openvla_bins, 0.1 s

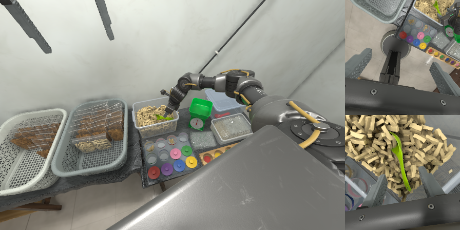R -37 -19 863, -35 47 81, 33 -74 58, 59. L -190 -155 263, 0 62 79, 87 -39 31, 110. Base. Head -30 52. Camera 839, 0 -62 -79

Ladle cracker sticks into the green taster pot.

128 127 128 119 137 121 73 128 128 128 128 128 128 255 128 128 128 128 128
